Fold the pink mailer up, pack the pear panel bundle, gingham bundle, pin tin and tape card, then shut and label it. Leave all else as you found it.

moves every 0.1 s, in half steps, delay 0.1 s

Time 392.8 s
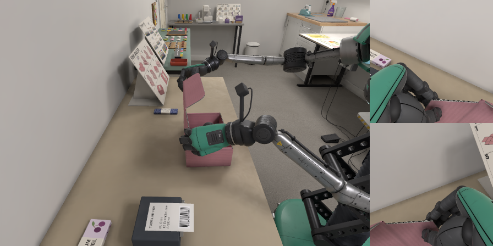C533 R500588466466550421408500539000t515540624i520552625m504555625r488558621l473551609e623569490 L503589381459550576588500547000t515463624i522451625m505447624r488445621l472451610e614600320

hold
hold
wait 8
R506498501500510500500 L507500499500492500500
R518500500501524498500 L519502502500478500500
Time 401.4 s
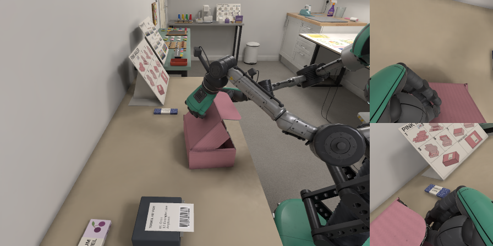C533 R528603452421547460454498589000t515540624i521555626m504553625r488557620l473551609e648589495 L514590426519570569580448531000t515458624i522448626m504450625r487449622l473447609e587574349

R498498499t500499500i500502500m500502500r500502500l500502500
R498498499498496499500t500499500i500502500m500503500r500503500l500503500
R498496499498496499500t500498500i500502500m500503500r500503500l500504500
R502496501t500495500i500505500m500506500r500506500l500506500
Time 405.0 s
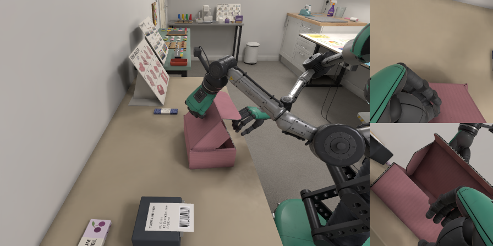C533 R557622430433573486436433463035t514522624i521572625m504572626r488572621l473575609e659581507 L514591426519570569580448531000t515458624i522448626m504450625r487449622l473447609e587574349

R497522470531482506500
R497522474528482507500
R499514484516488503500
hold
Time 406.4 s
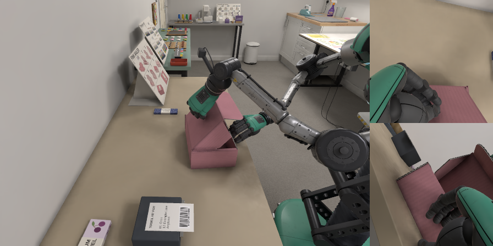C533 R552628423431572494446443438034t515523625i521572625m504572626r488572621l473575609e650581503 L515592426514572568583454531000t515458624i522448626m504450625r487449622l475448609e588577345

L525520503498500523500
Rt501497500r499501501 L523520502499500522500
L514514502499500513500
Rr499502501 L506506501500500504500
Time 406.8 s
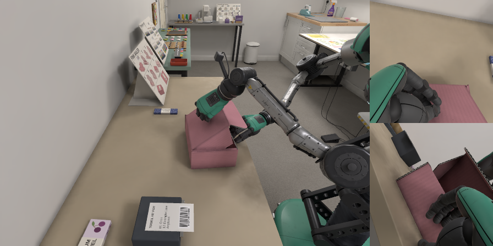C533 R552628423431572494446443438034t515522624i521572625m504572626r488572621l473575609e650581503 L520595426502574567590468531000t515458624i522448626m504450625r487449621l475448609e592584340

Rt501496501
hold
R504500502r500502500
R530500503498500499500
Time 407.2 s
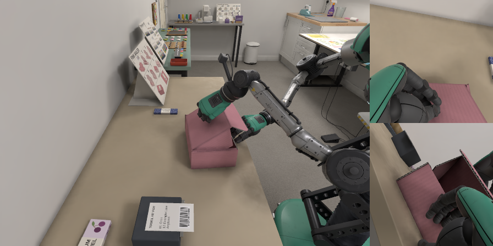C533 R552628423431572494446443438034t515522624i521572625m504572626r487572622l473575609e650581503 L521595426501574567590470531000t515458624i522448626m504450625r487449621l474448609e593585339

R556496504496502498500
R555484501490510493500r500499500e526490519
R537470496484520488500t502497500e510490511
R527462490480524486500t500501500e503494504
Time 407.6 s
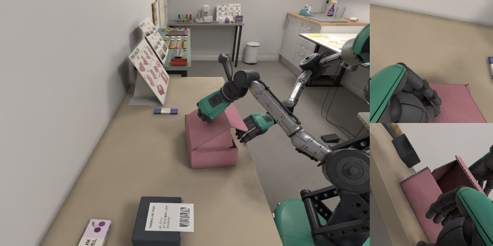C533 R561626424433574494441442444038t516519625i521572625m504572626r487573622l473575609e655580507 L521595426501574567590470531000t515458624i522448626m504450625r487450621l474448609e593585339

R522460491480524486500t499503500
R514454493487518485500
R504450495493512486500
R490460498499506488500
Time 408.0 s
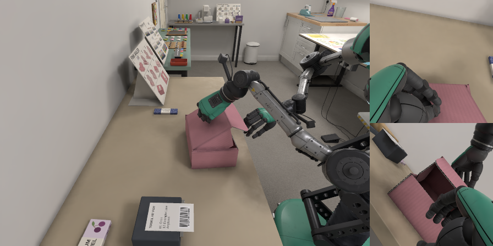C533 R565618422439579494429442460036t515521625i521572625m504572626r487572622l473575609e655579507 L521596426501574567590470531000t515458624i522448626m504450625r487449621l474448609e593585339

R479478497500502491500
R469498496
R464512496
R460514496
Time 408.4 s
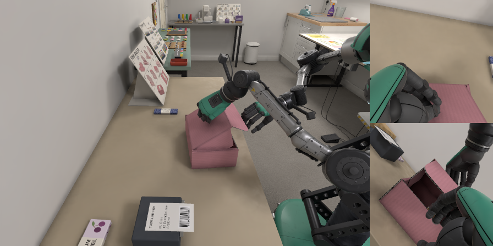C533 R561614421444583495424447463035t515522625i521572625m504572626r487572622l473575609e649577506 L521596426501574567590470531000t515458624i522448626m504450625r487449621l474448609e593585339

R455508497
R452500495e467496486
R453496496m500503500r500503500
R468492498m500504500
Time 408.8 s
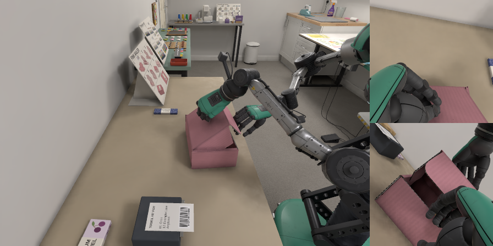C533 R553616421444583495424447463034t515522625i521572625m504569625r488569621l473575609e645578503 L520594426500574568590471531000t515458624i522448626m504450625r488448622l475447609e592584339

Rm500504500r500505500
Rt500500499m500506501r500503500
Ri500502500m500506501
R497500501r500499500
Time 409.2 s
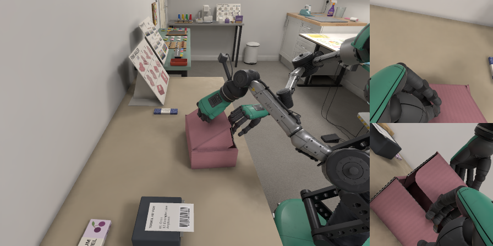C533 R550615420444583495424447463033t515522625i521570625m504570624r488573621l473575609e643578502 L520595426501574567590471531000t515458624i522448626m504450625r487449622l475447609e593585339

Ri501503500m500505501
R493496501
R487492500m500506502 L502504501500500500500
Ri500503501 L505510503499500506500
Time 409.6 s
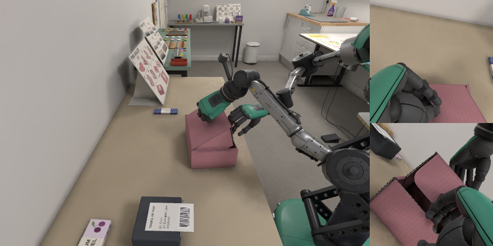C533 R549615420444583495424447463035t515521624i522572625m504572625r488572621l473575609e643577502 L520595426501574567590471531000t515458624i522448626m504450625r487449622l475447609e593585339

Ri499500500 L512516503499500513500
L516520503499500515500
L516522503499500515500
Ri500499500m499504500 L516522503499500515500
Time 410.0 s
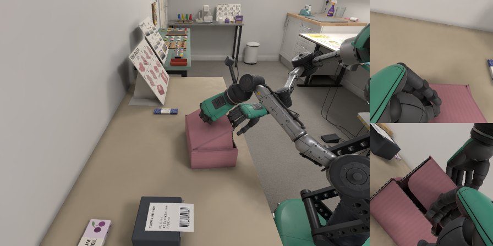C533 R548614420444583495424447463036t515522624i521573625m505572626r488572621l473575609e642577502 L522597426494574567593480531000t515458624i522448626m504450625r488450621l475448609e595587337

R497498501m499504500 L514522502499500515500i499502499
L510518502
L505512503
Rm499505501r499503501 Li500502499
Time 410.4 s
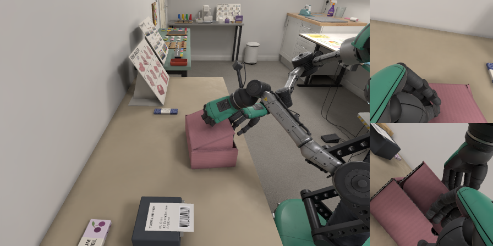C533 R548615420444583495424447463035t515522624i521572625m504571625r488570621l473575609e642577502 L524599426487574566594488531000t515458624i521448626m504450625r488450621l475448609e597591334

L504510502
R497498501r499504501 L504510502500500500500
R508496502 L505514503499500502500
R522494504m499505501 L508518502499498506500
R535488505r500503500 L513526501499498515500
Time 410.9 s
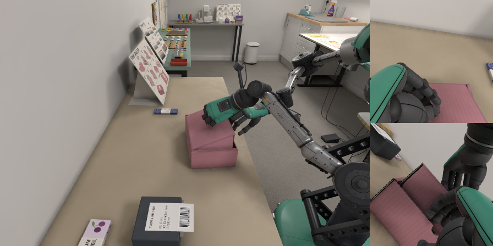C533 R550614420444583495424447463035t515522624i521572625m504572625r487572622l473575609e642577502 L524600427486574566594490532000t515457624i521447626m504450625r488450621l475448609e598591334

R543484507m500504501 L516534503499500526500
R548484505m501498500r501499500 L517538501499500530500e529524476
R547484504m501496499 L515538501497500530500i500503499e528520478
R530490501r500498500 L509526500498500519500
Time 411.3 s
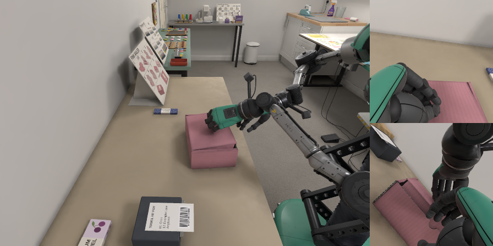C533 R559611421444583495424446463037t515522624i521572625m504575626r488574622l473575609e648576506 L527606427472571565594508532000t515457624i521447626m504450625r488450621l474448609e603595331

hold
L500506500
hold
hold
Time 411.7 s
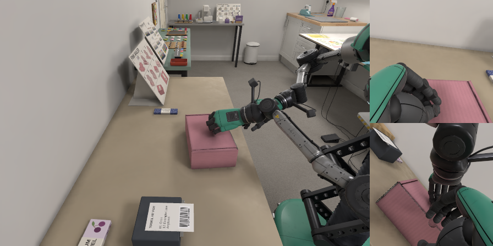C533 R562610421444583495424447463035t515522624i521572625m504572625r487572622l473575609e650575507 L528608427468570564594513532000t515457624i522448625m504450625r488450621l474448609e605597329

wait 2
R500474504503486493500 L498480499496514505500
R501450512506474487500 L498456499491528509500t501496499i499503499
R512454530506470487500 L499444497490534511500
R525476545506468487500 L502452492489534510500
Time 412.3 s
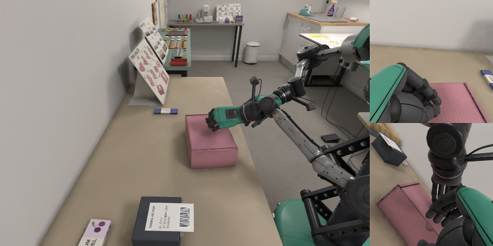C533 R562605422448585492426451454035t515522624i521572625m504572625r487572622l473575609e649569510 L528604427472571565596517522000t515457624i522448625m504450625r487449621l473447609e603594326

R530488558505468485500 L509464480488532512500
R531492561505470485500e544418529 L515478472490532513500t500497499
R527494555504474486500e536424522 L517490468491528509500
R522496548502478490500e531438514 L515496467492524507500
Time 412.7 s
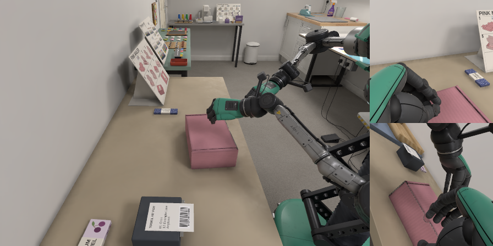C533 R569602433460590486434461436035t515522624i521572625m504572625r487572622l473575609e658552518 L530596423482574564596527497000t515457624i521447626m504450625r487449621l473447609e600587316

R519496544504480491500 L515502467492522507500
R520496547505480489500 L517502468492524507500e504462449
R523498546505480489500e530500503 L518502466492524507500
R526498548503476488500 L520500463492526507500
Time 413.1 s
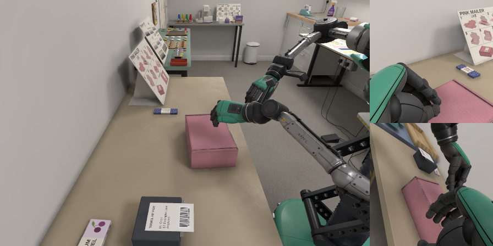C533 R574601443469593483442467425035t515522624i521572625m504572625r487572622l473575609e665542520 L533597416488578562592531478000t515457624i521447626m504450625r487449621l473447609e600581305

R530498554504472486500 L523502460489530508500
R530494558506470487500 L523500456489532510500
R531496561507468486500 L524500454489532510500
R533496562505468485500 L525500452489534510500
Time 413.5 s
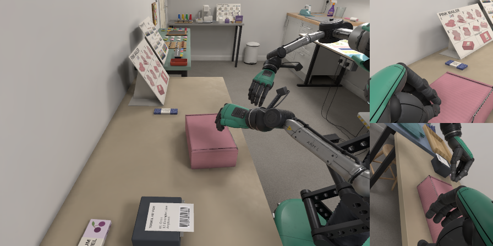C533 R580601454480596481455474414035t515522624i521572625m504572625r487572622l473575609e671544521 L538597408495581558583535457000t515457624i521447626m504450625r487449621l473447609e602571294

R535496563505468485500 L525502452488534512500i500503499
R529498556507472486500 L525502452488534512500
R516500532 L526502455487534509500
L526502455487534509500
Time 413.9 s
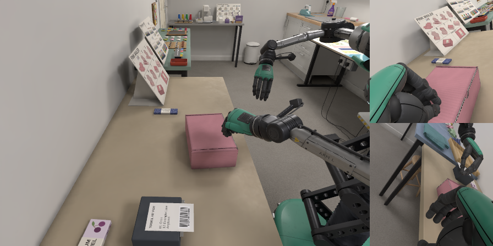C533 R587600466493598482473481406035t515522624i521572625m504572625r487572622l473575609e672543521 L544598397501586551567537436000t515457624i522447626m504450625r487449621l473447609e606561286

R501500503 L526502455489534510500
L528502454489534510500
L528502454489534510500
L528502456489536510500
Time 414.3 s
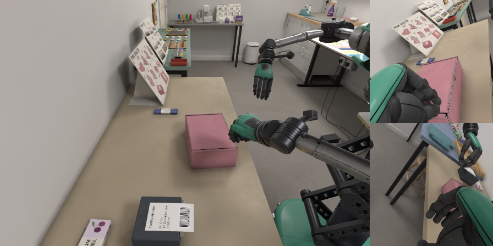C533 R588600468495598483475482405035t515522624i521572625m504572625r487572622l473575609e672543521 L549598386505591542546535419000t515457624i522447626m504450625r487449621l473447609e610558281

L528502456489536510500
L528502456487534509500
L528502454486534511500
L527502453486534511500
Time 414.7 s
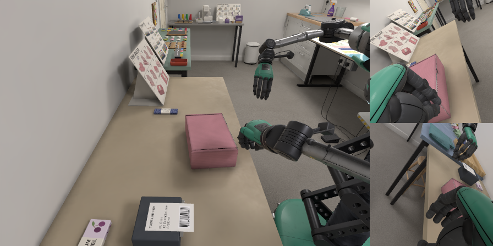C533 R588600468495598483475482405035t515522624i521572625m504572625r487572622l473575609e672543521 L555599376506594533522531407000t515457624i522447626m504450625r487449621l473447609e614556279

L528502454489534510500
L528502454489534510500
L528504456487534509500
L523504460488530507500
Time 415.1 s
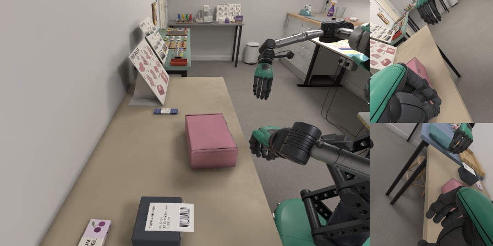C533 R588600468495598483475482405035t515522624i521572625m504572625r487572622l473575609e672543521 L561600366505597523496523403000t515457624i522447626m504450625r487449621l473447609e617553276

L514502476493518506500
hold
L500500500498500499500
hold
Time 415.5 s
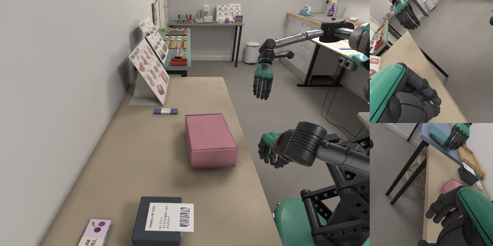C533 R588600468495598483475482405035t515522624i521572625m504572625r487572622l473575609e672543521 L564600360503598517481518403000t515457624i522447626m504450625r487449621l473447609e618551275

hold
B500499501
B503492504
B507480510
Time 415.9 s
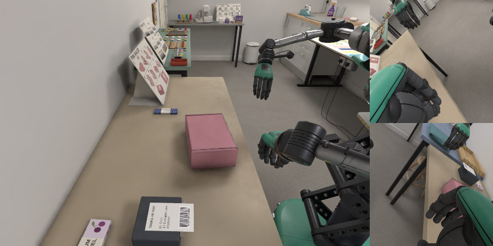C533 R588600468495598483475482405035t515522624i521572625m504572625r487572622l473575609e672543521 L564600360503598517482517403000t515457624i522447626m504450625r487449621l473447609e618552276

B512468516
R499504511 B516457521
B520449524
B522444527
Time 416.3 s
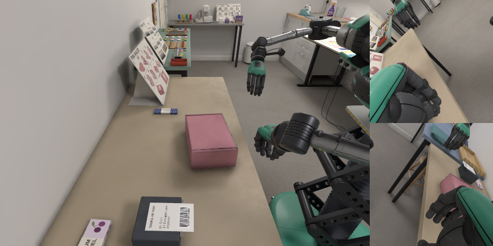C533 R582600479496598483480483404035t515522624i521572625m504572625r487572622l473575609e665543534 L563600371502598517487517402000t515457624i522447626m504450625r487449621l473447609e621552287

B523442529
B522443529
R500500500500498500500 B521446527
B518452524
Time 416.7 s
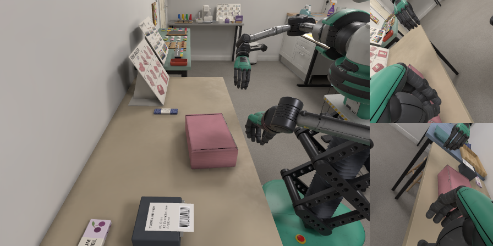C533 R570600498498598482488482402035t515522624i521572625m504572625r487572622l473575609e648543559 L561600388501599517495517402000t515457624i522447626m504450625r487449621l473447609e626552308

B515461520
B511472514
R502496492 B506485508
hold
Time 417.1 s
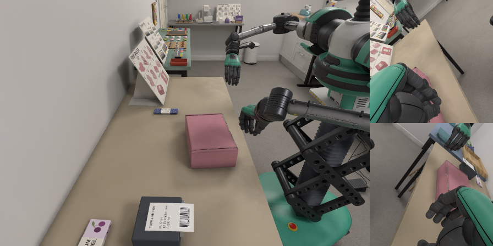C533 R562600508499598482494482402035t515522624i521572625m504572625r487572622l473575609e635543575 L559600398500599517500517401000t515457624i522447626m504450625r487449621l473447609e628552324

hold
hold
hold
hold
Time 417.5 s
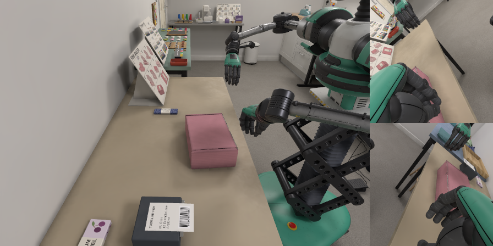C533 R562600507499598483494483402035t515522624i521572625m504572625r487572622l473575609e634543576 L559600397500598517501517402000t515457624i522447626m504450625r487449621l473447609e628552325

hold
hold
hold
Lt500499499i499500500
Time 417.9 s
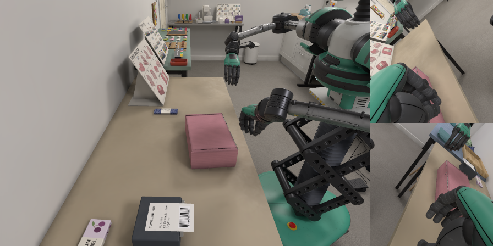C533 R562600507499598482494482402035t515522624i521572625m504572625r487572622l473575609e634543576 L559600397500599517500517401000t515457624i522447626m504450625r487449621l473447609e628552325

Lt500511502i500487503m501506492r501503497l500501499
Lt500524504i498469503m502512475r503514483l505508493
Lt498542502i497459500m502509459r503516462l510517475
Lt500544498i496464497m501501462r502507453l507514460
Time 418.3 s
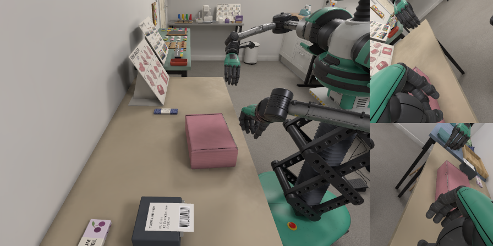C533 R562600508499598482494482402035t515522624i521572625m504572625r487572622l473575609e634543576 L559600397500599517500517401014t515473627i521427629m505460607r489459611l476453605e628552325

Li495475495r500497465l501503461
Lt502517496r499494484
Lt501507498m500498497l499497491
Lt500503499m500498497l500500497
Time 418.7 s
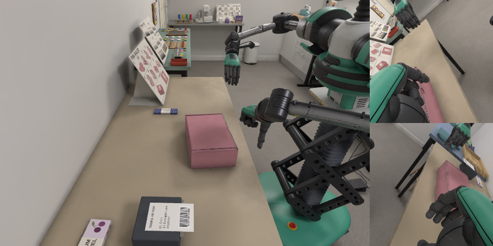C533 R562600507499598482494482402035t515522624i521572625m504572625r487572622l473575609e634543576 L559600397500599517500517401070t515511623i515396624m506458577r490460567l479461561e628552324

Lr500499499
hold
Lr500500499e501516503
Le505532504
Le504534506
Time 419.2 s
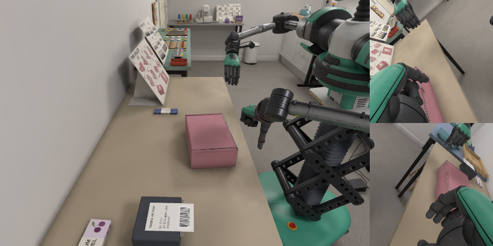C533 R562600507499598482494482402035t515522624i521572625m504572625r487572622l473575609e634543576 L559600397500599517500517401072t515512623i515395624m506456574r490460566l479461560e628553325

Le503536508
Le502542510
Le502548514
Le500554520
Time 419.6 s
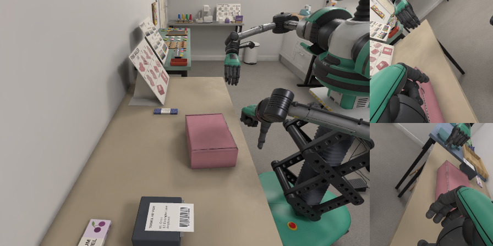C533 R562600507499598482494482402035t515522624i521572625m504572625r487572622l473575609e634543576 L559600397500598518501518402072t515512623i515395624m506456574r490460566l479461560e629561326

Le500560524
Le499566530
Le497570539
Le496566542
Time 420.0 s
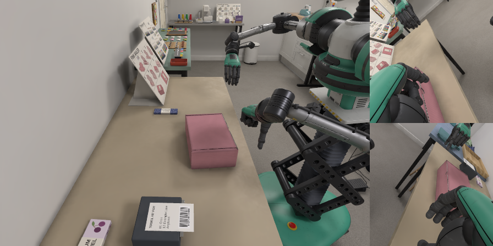C533 R562600507499598482494482402035t515522624i521572625m504572625r487572622l473575609e634543576 L559600397500598518501518402072t515512623i515395624m506456574r490460566l479461560e630574331

hold
L502500501e497514512
hold
hold
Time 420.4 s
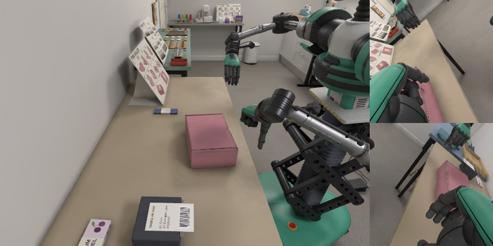C533 R562600508499598482494482402035t515522624i521572625m504572625r487572622l473575609e634543576 L559600397500598518501518402072t515512623i515395624m506456574r490460566l479461560e629583337

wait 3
L500500500
hold
Rt500504500i500496500m500495500r500494500l500496500 L495500487504494502500t500490501i500505501
L488500464510482507500t500484501i500511501
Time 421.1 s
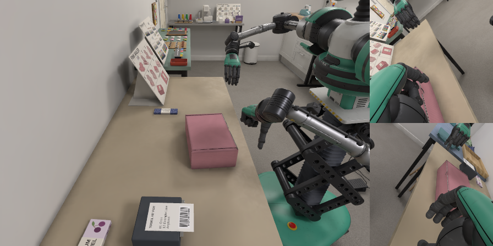C533 R562600507499598482494482402035t515522624i521572625m504572625r487572622l473575609e634543576 L559600397500598517501517402072t515512623i515395624m506456574r490460566l479461560e629583337

Ri500496500r500494500l500496500 L483502448513474510500t500485501i500512501
Rt500503500i500496500m500495500r500494500l500495500 L481502442515472511500t500487500i500508499
Rt500503500i500496500r500494500l500495500 L481502442517470510500t500487500i500509499
Ri500496500m500495500r500494500l500495500 L481504442515470509500t500486500i500511500
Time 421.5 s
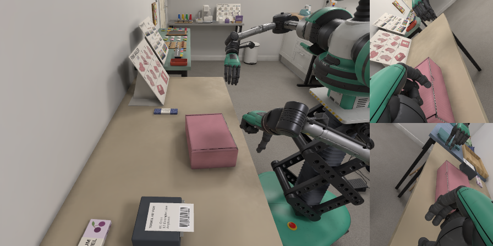C533 R562600507499598482494482402026t515526624i521567625m504567625r487565622l473570609e634543576 L555600388491596525516527405048t515496624i515409626m506456574r490460566l479461560e638584336

Rt500503500i500495500m500495500r500494500l500495500 L481504442515472511500t500487500i500513500
Rt500503500i500495500m500495500r500494500l500494500 L480502444515472511500t500490500i500513500
Rt500504500i500495500m500495500r500494500l500494500 L480502444515470511500t500493500i500512500
Rt500504500i500495500m500495500r500494499l500494500 L480504444515470511500t500495499i500508499m500500499r500500499l500500499
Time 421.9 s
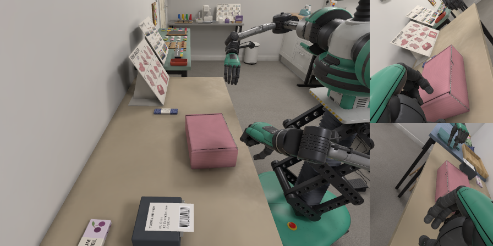C533 R562600507499598482494482402017t515529624i521561625m504560625r487557622l472563610e634543576 L550601376477591533533540414025t515480624i515423625m506456574r490460566l479461560e646588338

Rt500504500i500495500m500495500l500494500 L480504444515470509500t500502500i500501500m500500501r500499500l500499500
Rt500504500i500495500m500495500r500497500l500494500 L480504444515470509500t500501500i500501500m500500501r500499500
Rt499504500i500495500m500495500 L482502445515472511500t501489498i501512498m500500499r500500499l500500499
Rt499504500i500495500m500496500 L482504445515472511500t500499500i500501500m500500499r500501500l500501500
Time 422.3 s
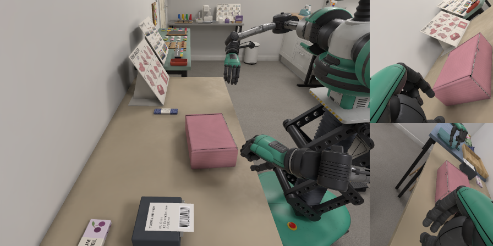C533 R562600507499598482494482402006t516534624i521555626m504554625r487552621l472555610e634543576 L545602364462585537547552429020t515478624i515429625m506456574r490459566l479461560e650594343

Rt500504500 L480504444515470511500t500493499i500507499r500500499
Rt500504500 L480504444515470511500t499504501i499495501m500500501r500500501l500500501
Rt500504500 L482504445515470511500t500503501
Rt500505500 L482502445515470509500
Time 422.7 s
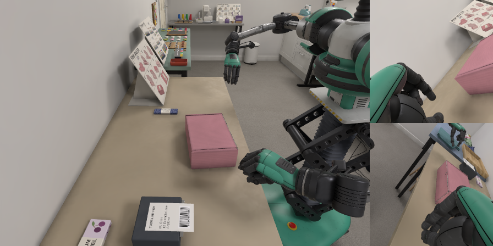C533 R562600507499598482494482402000t515538624i521551626m504550625r487551622l472553610e634543576 L540602352448577536556563447011t515472623i516435625m506456573r490460565l478461560e652598348

Rt500503499i500498499 L480504444515470509500
Rt502513495i499492497m500496498 L479504446515470511500i500499500e497514521
Rt502517493i499490496 L481504447515470511500
Rt501507498i500495498m500498499 L481504447515470511500
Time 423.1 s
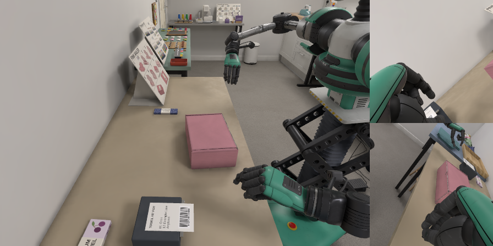C533 R562600507499598482494482402000t515541624i521551626m504550625r487551622l472553610e634543576 L535603340434568532561573468017t515476624i515432625m506456574r490460566l478461560e651602353

Rt501502500i500497499m501500500 L481504447516470512500
L478504448515470511500
L475514459512476508500
Rt500502499i500497499 L467528476508484506500
